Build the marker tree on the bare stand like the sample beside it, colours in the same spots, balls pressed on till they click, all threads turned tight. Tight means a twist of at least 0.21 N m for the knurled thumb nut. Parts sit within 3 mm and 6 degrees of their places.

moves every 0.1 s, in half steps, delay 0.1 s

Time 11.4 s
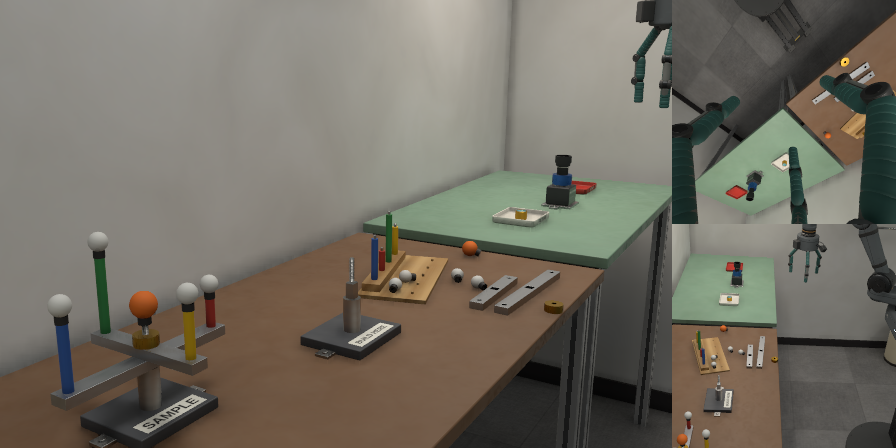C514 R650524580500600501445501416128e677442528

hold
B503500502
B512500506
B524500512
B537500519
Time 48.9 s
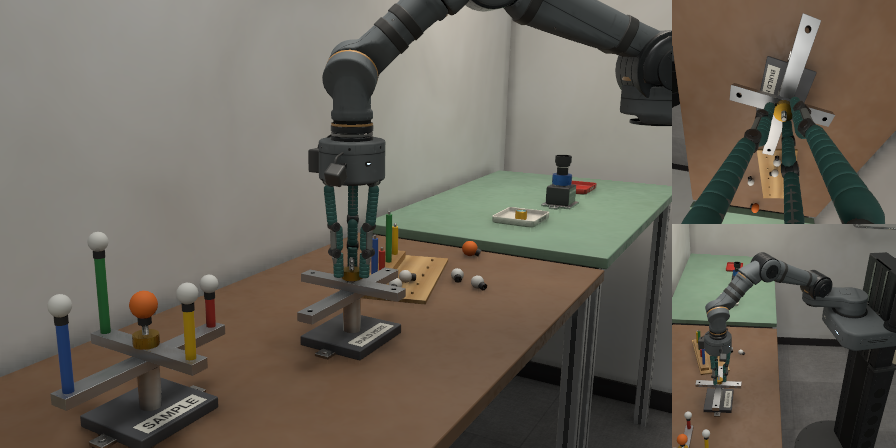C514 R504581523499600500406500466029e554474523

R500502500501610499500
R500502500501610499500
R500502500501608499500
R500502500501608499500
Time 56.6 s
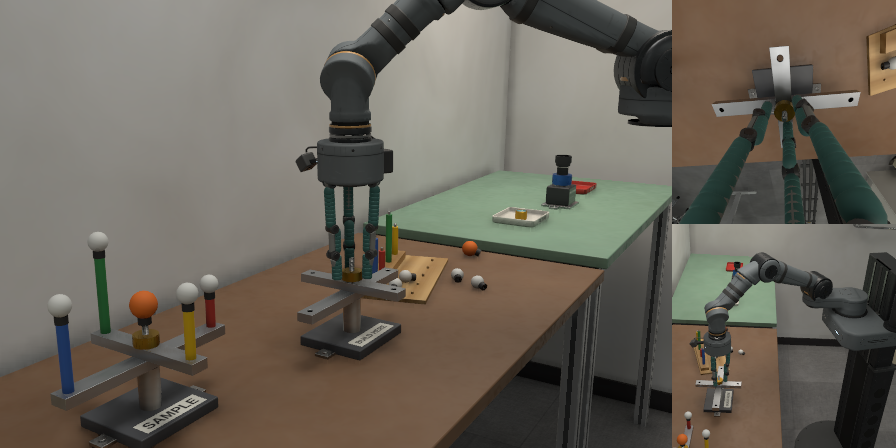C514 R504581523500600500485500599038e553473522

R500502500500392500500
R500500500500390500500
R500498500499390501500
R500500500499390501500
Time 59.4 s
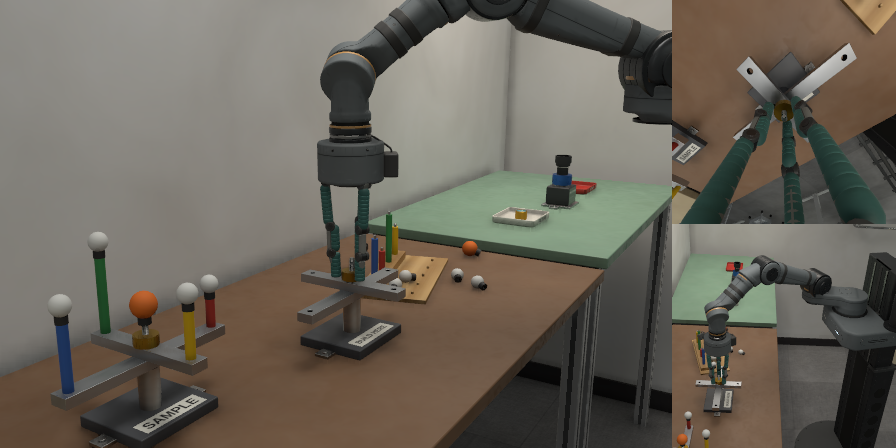C514 R504581523500600500550500587031e555477524

hold
R499500501500548500500
R499500501500592500500
R500500500500608500500
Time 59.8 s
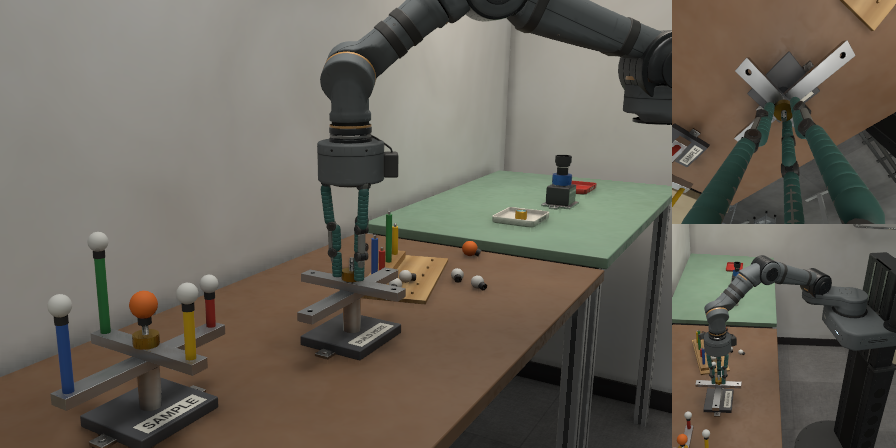C514 R505581523501600500562500578029e555477524

R500500500501608499500
R500500500501610499500
R500500500501610499500
R500500500500610500500
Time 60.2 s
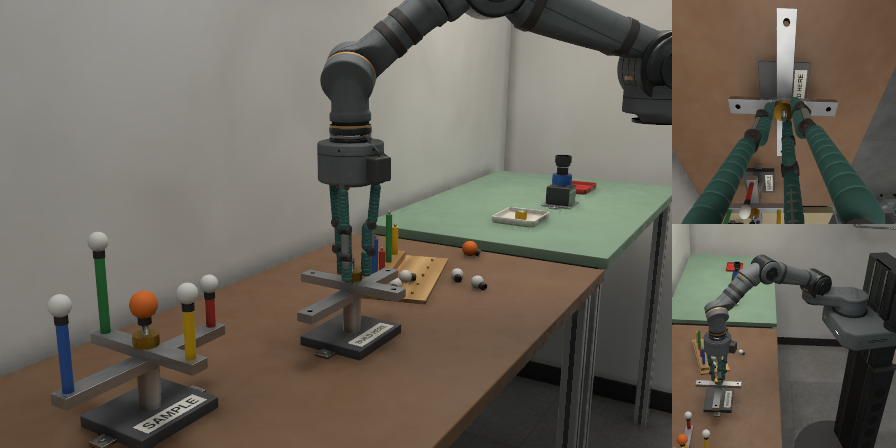C514 R504581523500600500600500509029e555476524

R500500500500608500500e503502503
R500500500501610499500
R500500500500610500500
R500500500500610500500
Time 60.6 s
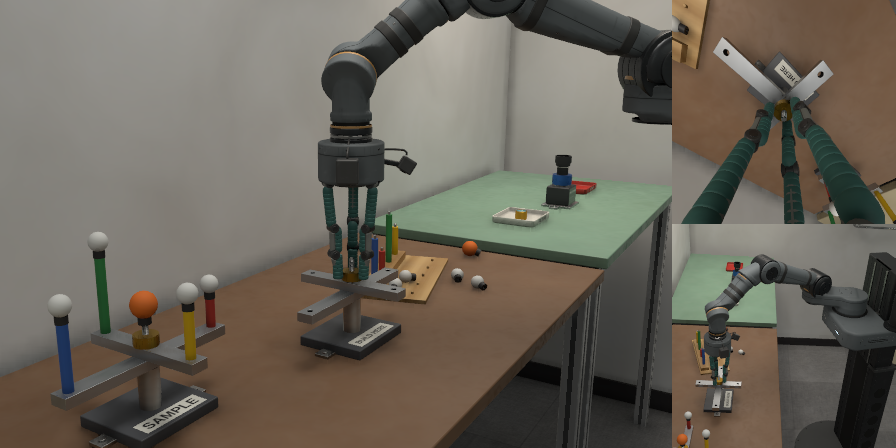C514 R504581523500600500574500433029e555476524

R500500500499610499500
R501500499499608499500
R501500499501610499500
R501500499501610499500
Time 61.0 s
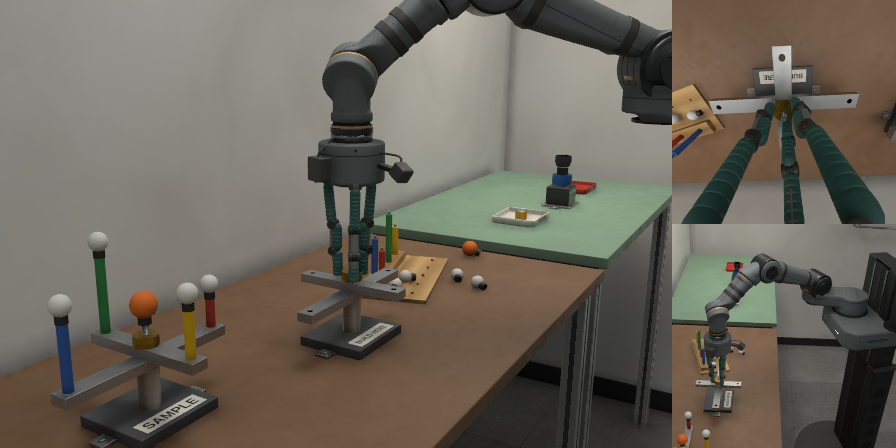C514 R504581523499600500501500400029e555475524

R500500497500610500500
R499500499500608500500
R499500499500610500500
R499500499500610500500e500502500
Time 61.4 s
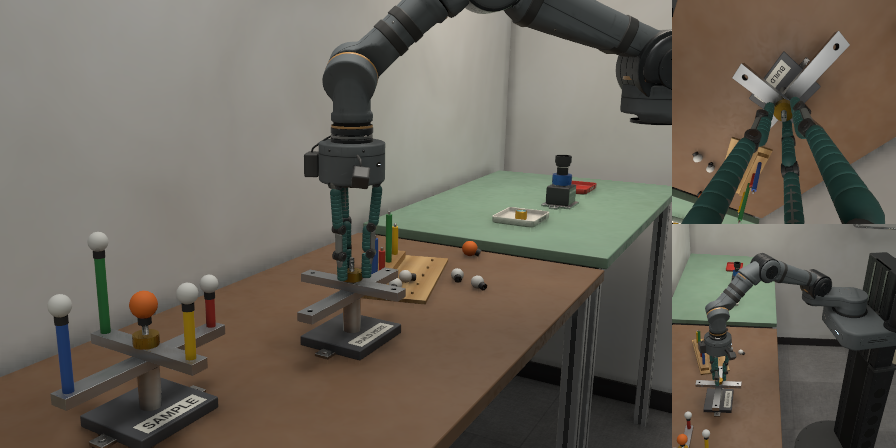C514 R505581523499600500428500431029e554475523

R499500499500608500500
R499500499500610500500
R499500499500608500500
R499500499501608499500
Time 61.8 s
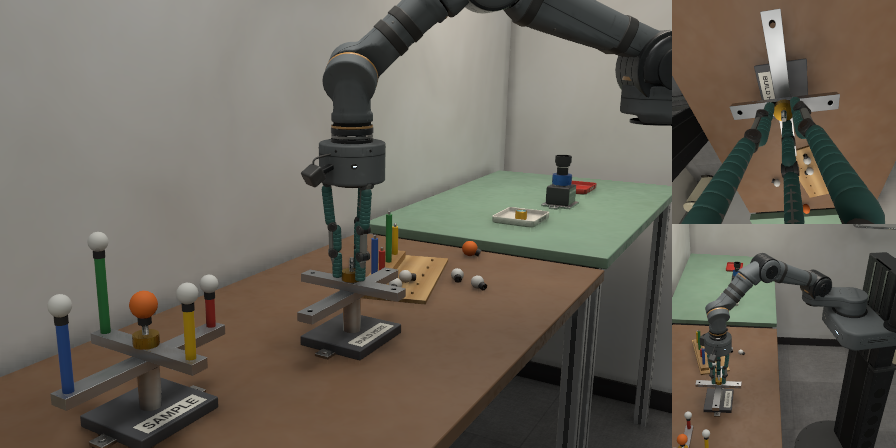C514 R505581523500600500400500507029e554474523

R499500499501608499500
R497500500500610500500
R497500500500610500500
R497500500500610500500
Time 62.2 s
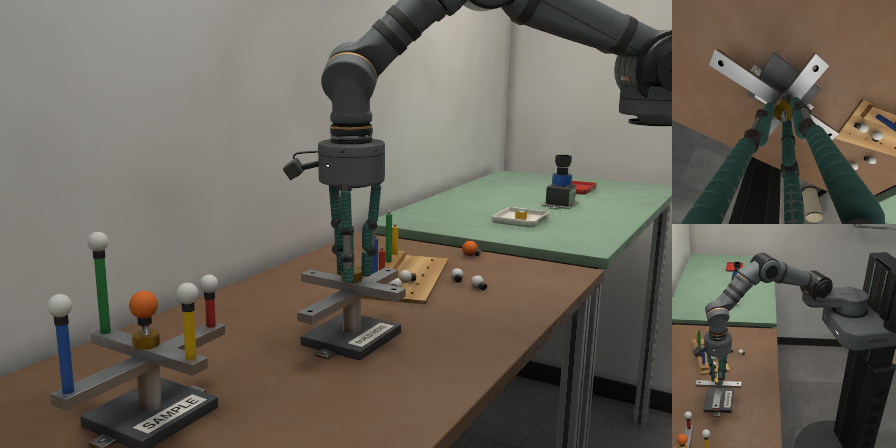C514 R505581523500600500445500584029e553474522

R497500500501602499510
R497500500501558499508e500504500
R499500501500508500500
R503500503500456500500
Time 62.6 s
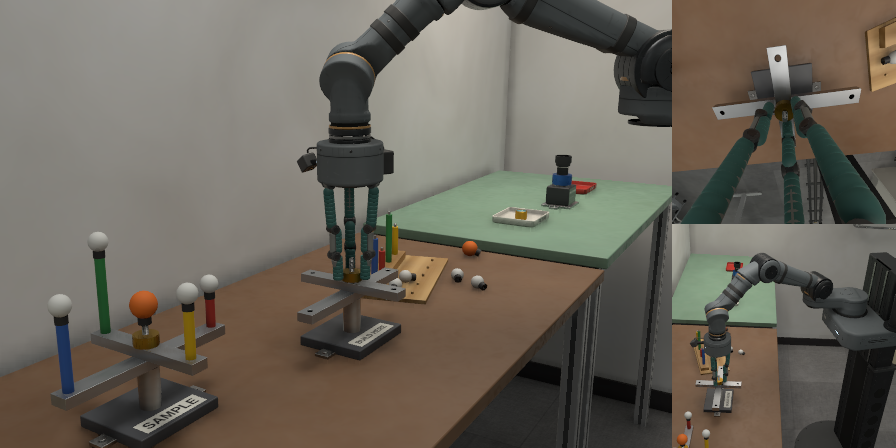C514 R504581522501600501499499600035e552474521

R501500501499418501500
R500500497499398501500
R500500500500392500500
R499500501500390500500
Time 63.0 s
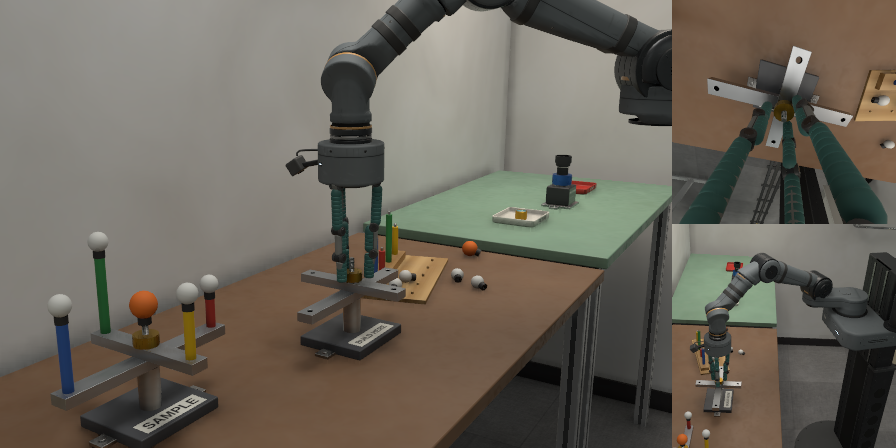C514 R505581523500600500450500586038e553474522

R500500500500392500500
R500500500500390500500
R500500500499390501500
R500500500497390500500
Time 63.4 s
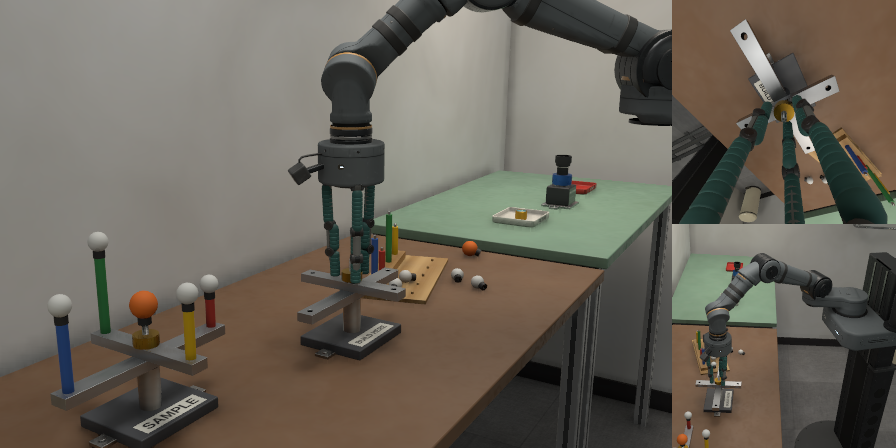C514 R504581523500600501402500521038e553474522

R501500501500392500500
R500500500500390500500
R499500499500390500500
R500500500499390501500e505508509
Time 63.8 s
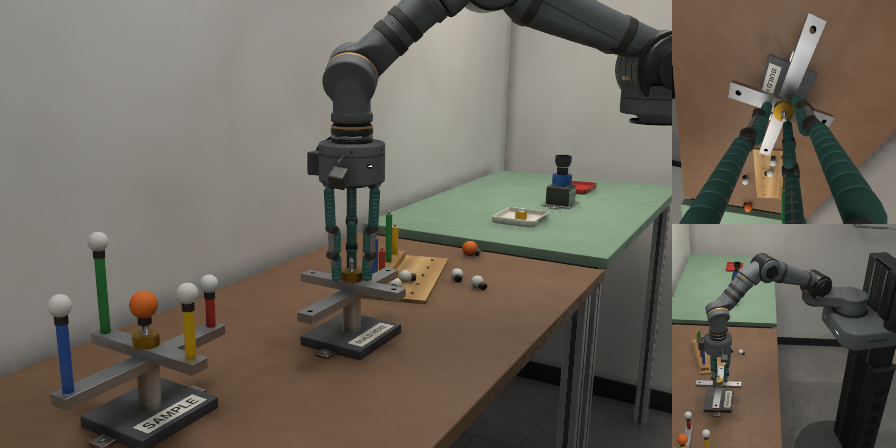C514 R504581523499600501418500442038e554474523

R501500501497392500500
R501500501499392499500
R499500499500392500500
R500500497500392500500
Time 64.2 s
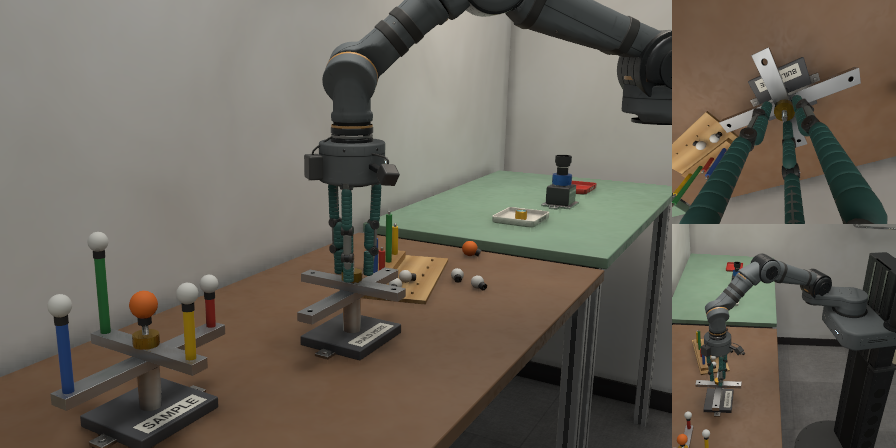C514 R504581523500600500497500400038e555476524

R500500500500390500500
R501500501499390501500
R500500500499390501500
R500500500500390500500
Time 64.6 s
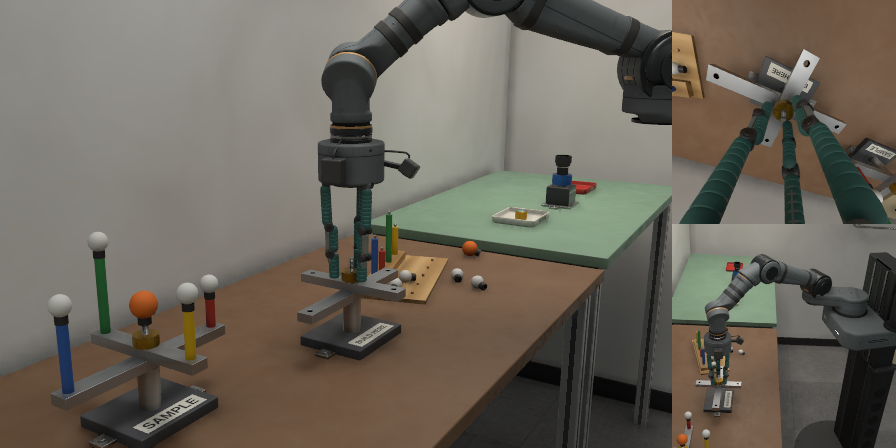C514 R504581523500600500564500423038e555476524

R500500500500390500500
R500500500500390500500
R500500500500390500500
R500500500500392500500
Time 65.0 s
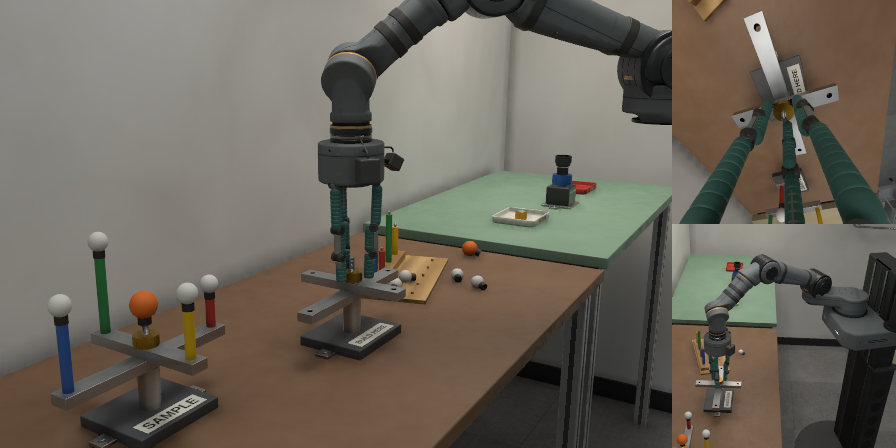C514 R505581523500600500600500496038e555476524

R500500500500390500500
R500500500500388500500
R500500500500398500487e504506502
R500500500500440500500
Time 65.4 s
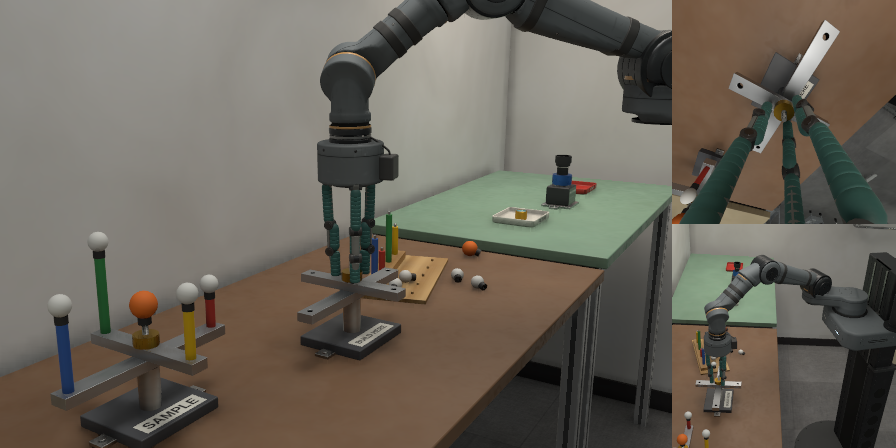C514 R504581523501600500571499570038e555477524

R500500500500484500500
hold
hold
hold
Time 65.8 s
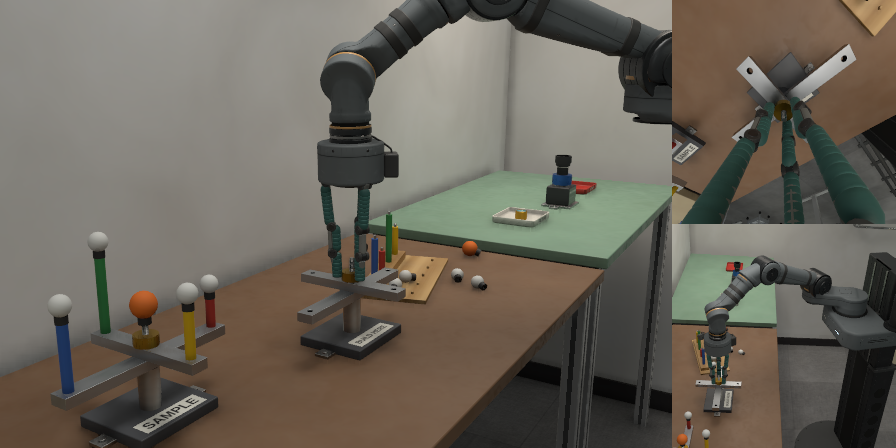C514 R505581523501600501551499586030e555477524

hold
R499502499500546500500
R499502499500592500500
R499502499500610500500
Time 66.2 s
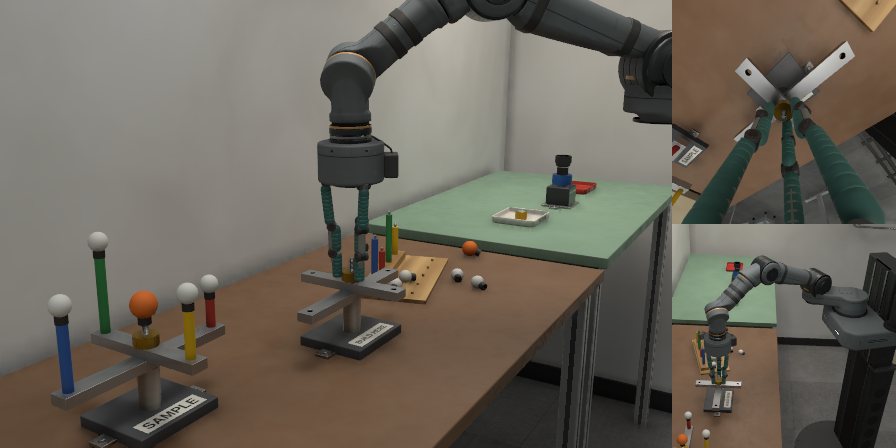C514 R505581523501600500562499579029e555477524

R500502500500608500500
R500502500500608500500
R500502500500608500500
R500502500500608500500
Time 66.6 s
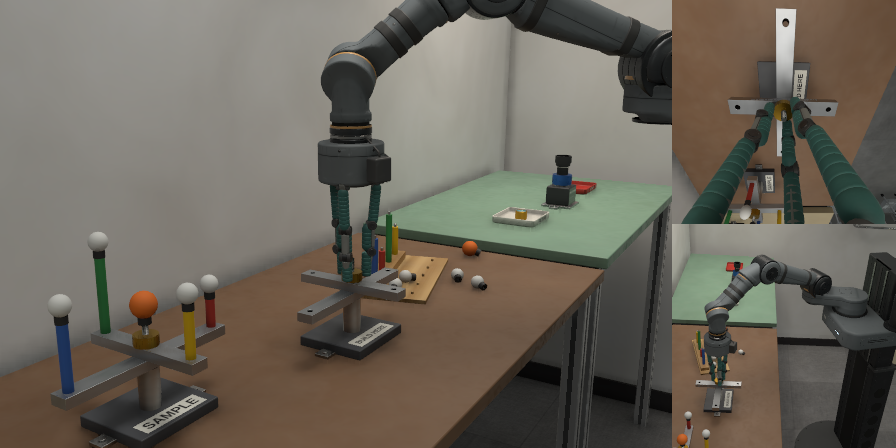C514 R505581523500600500600500498029e555476524

R500502500501608499500
R500502500501610499500e500506500
R500502500500610500500
R500500500500608500500
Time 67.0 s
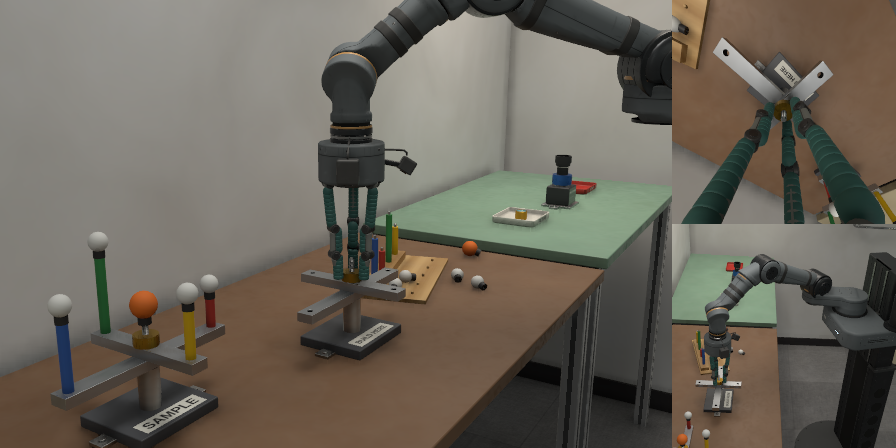C514 R504581523500600500574500433029e555476524

R500500500500608500500
R500500500500610500500
R500500500500608500500
R500500500500610500500
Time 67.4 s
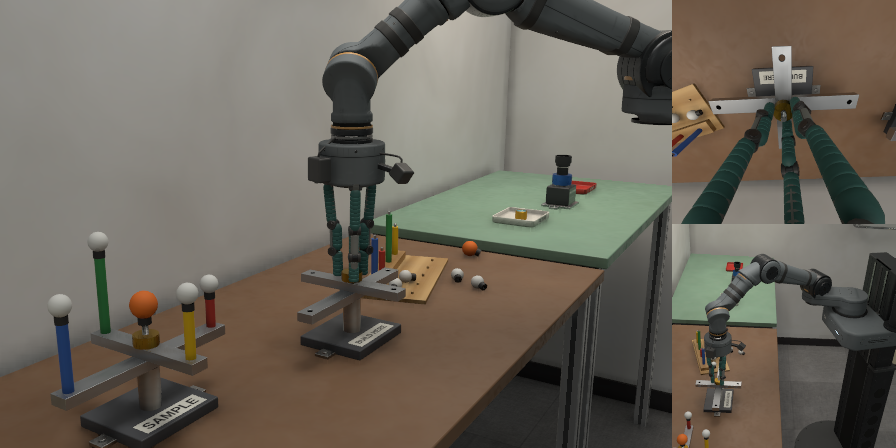C514 R504581523499600500491500400029e555475523

R500500500500610500500
R500500500500608500500
R500500500500610500500
R500500500500608497500
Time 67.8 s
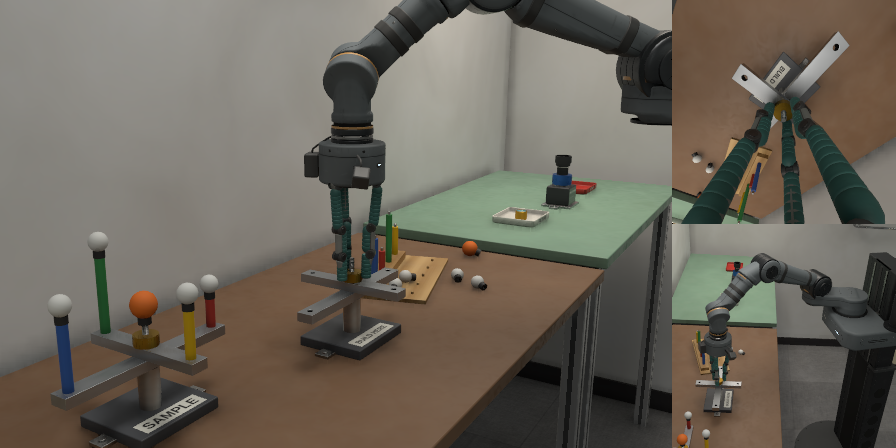C514 R504582523499600500427499431029e554475523

R500500500500608497500
R500500500500608500500e501500501
R500500500501608501500
R500500500501610499500
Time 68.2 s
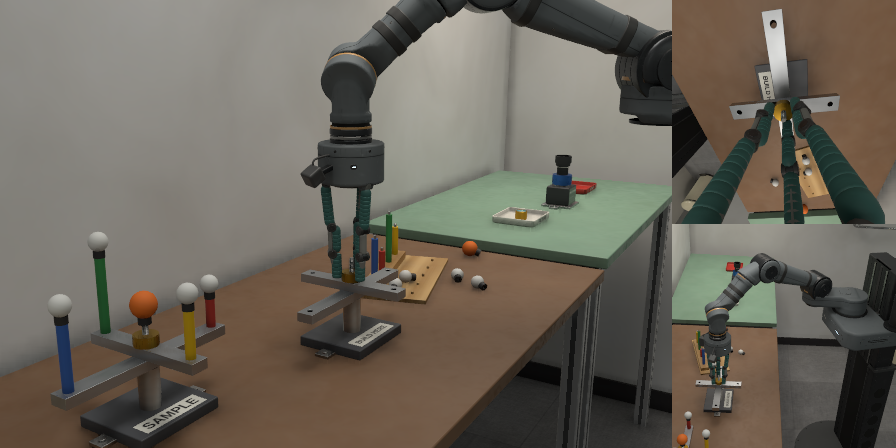C514 R504582523500600500400500505029e554475523

R499500499501610499500
R499500499501608499500
R499500499501608499500
R499500499501608499500
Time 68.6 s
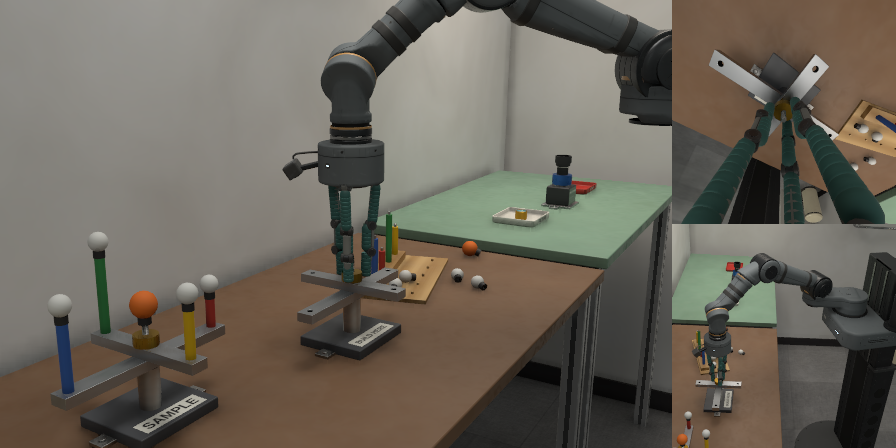C514 R505582523500600500437500577029e553474522

R499500499501602499500
R499500499500564500500
R499500499500522500500
hold
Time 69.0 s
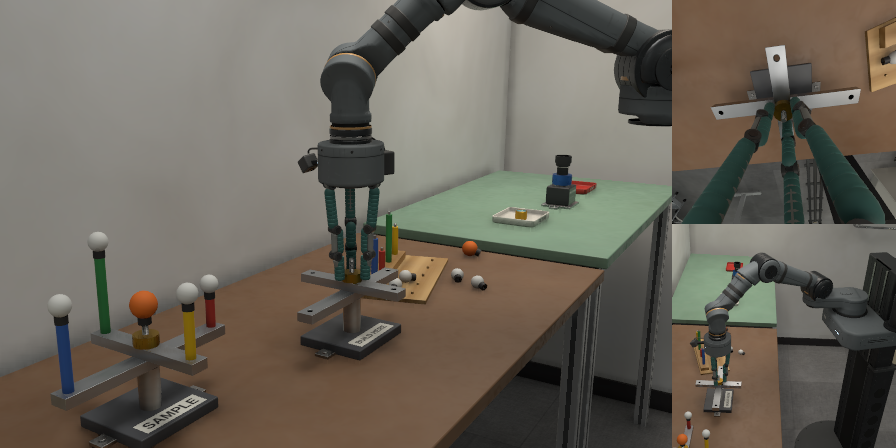C514 R505582523500600500499500600029e552473521

hold
R499500499500496500510
R499500499500486500508
R499500499500452500500
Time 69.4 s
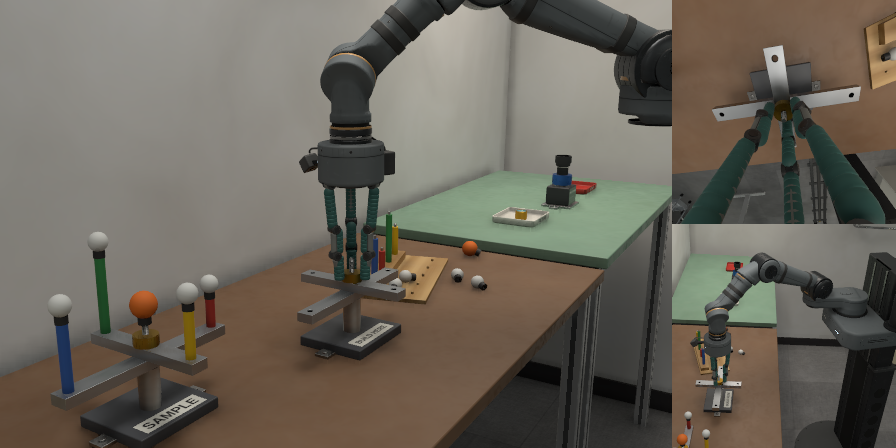C514 R504582523500600500496500600035e552473521

R500502500500418500500
R501500501500400500500e507508507
R501500501499392501500
R501500501499392501500
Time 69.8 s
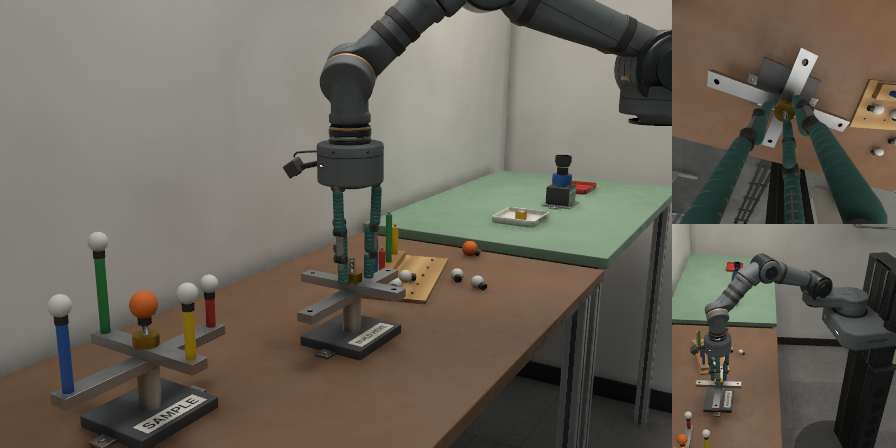C514 R504582523500600501441500581038e553474522

R500500500500392500500
R499500499500390500500
R500500500499390501500
R501500501499392501500
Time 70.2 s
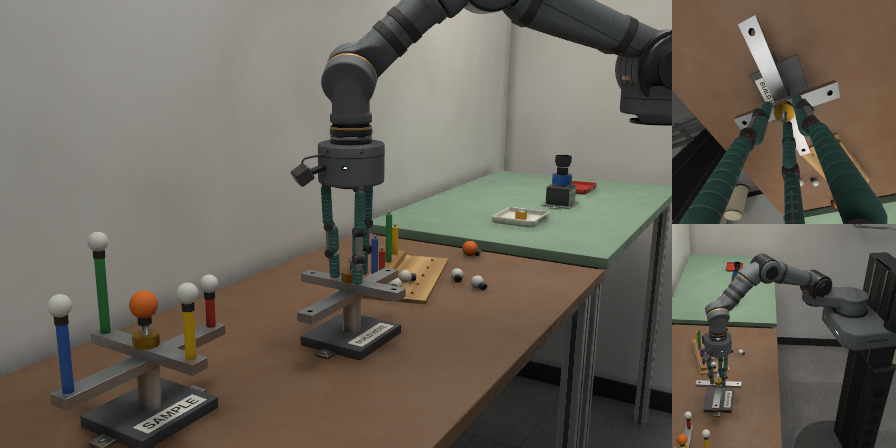C514 R504582523500600501401500512038e554475522

R499500501500390500500
R499500499500392500500
R499500499499392499500
R501500501499390499500
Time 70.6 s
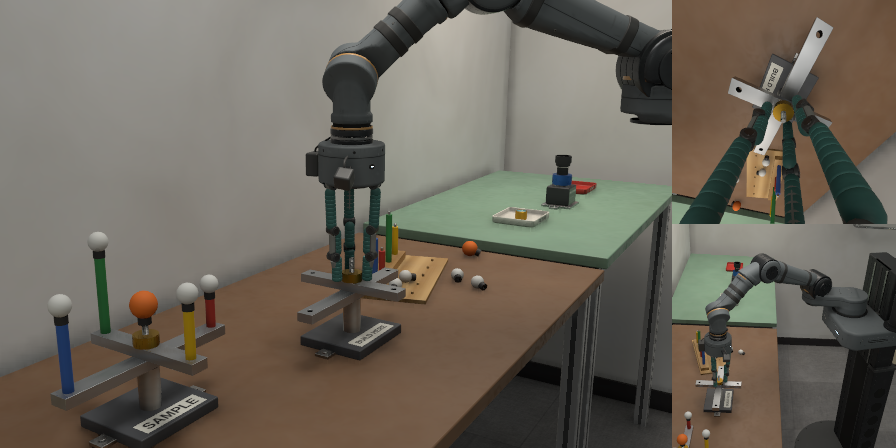C514 R504582523499600500424500435038e554475523

R501500501499390501500
R500500500499390501500
R500500500500394500500
R500502500500392500500
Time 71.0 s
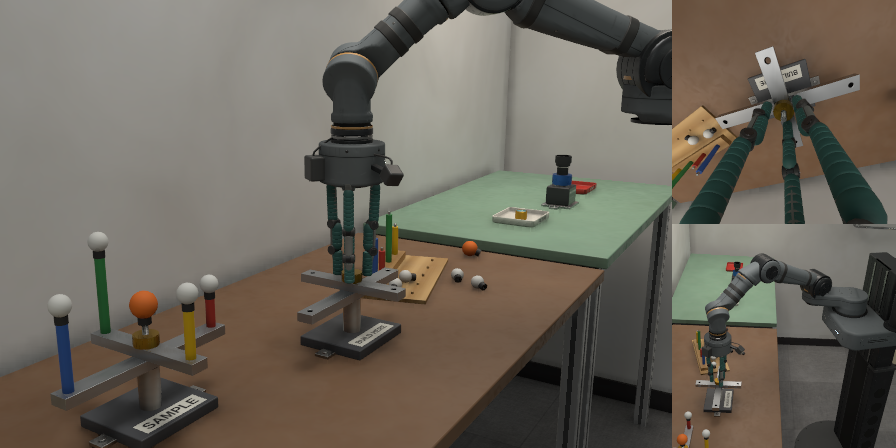C514 R504582523499600500505500400038e554475523

R500500500500398500487
R500500500500440500500
R499500499500484500500
hold
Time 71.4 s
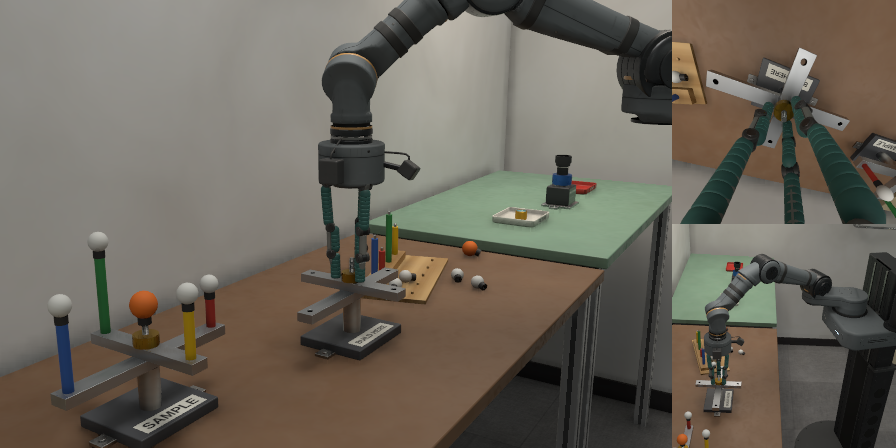C514 R504582523500600500550500413030e554476524

hold
hold
hold
R499500499500546500500e501504501
R499500499500592500500
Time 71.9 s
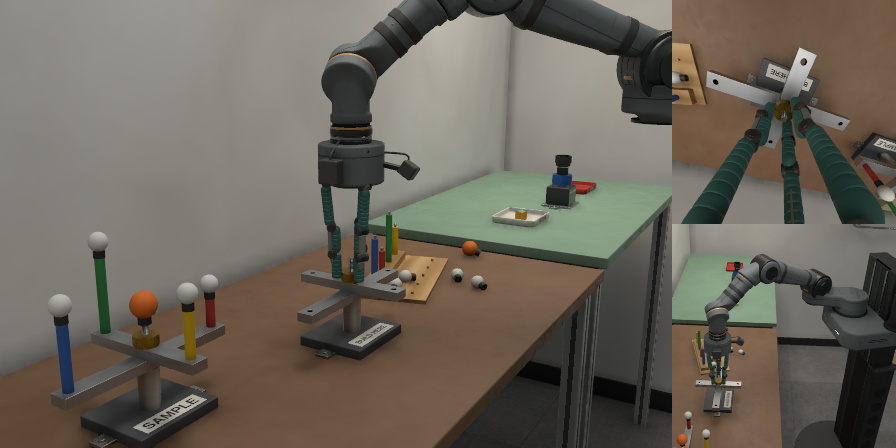C514 R504582523500600500549500413029e554476524

R499500499500608500500
R499500499500608500500
R499500499500608500500
R499500499500608500500
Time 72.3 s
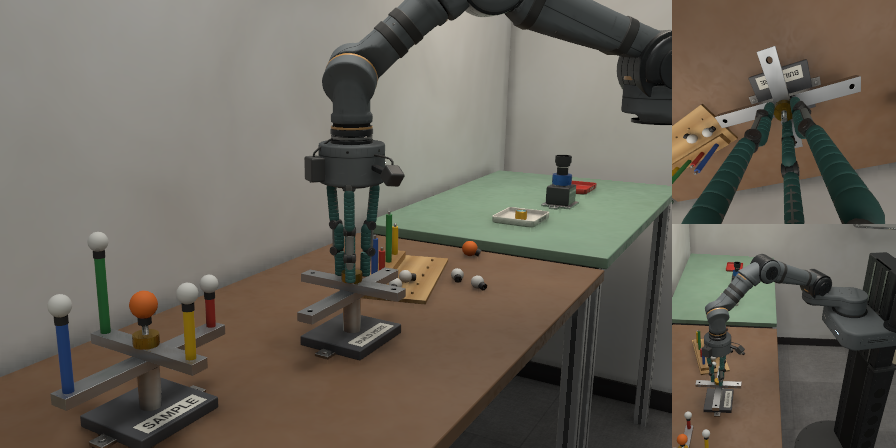C514 R505582523499600500478500403029e554476524

R499500499500610500500
R499500499501610499500
R499500499501610499500e497504497
R499500499500612500500
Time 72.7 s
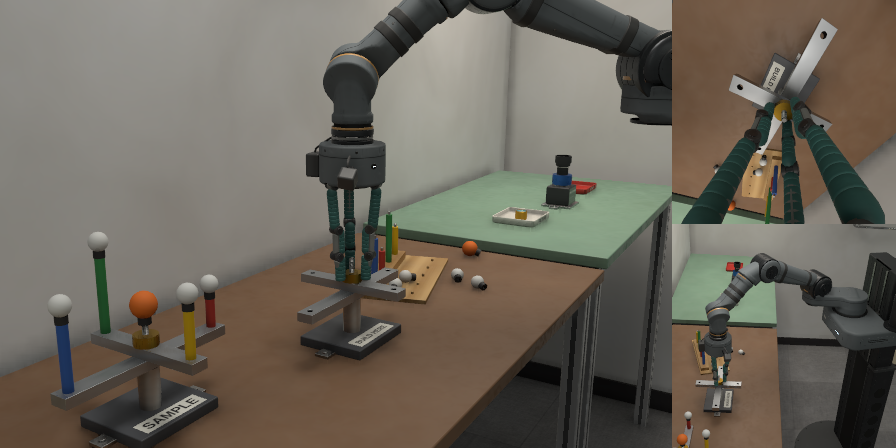C514 R505582523500600500414500448029e554475523

R499500499500608500500
R499500499500610500500
R497500500500610500500
R500500500500500500500
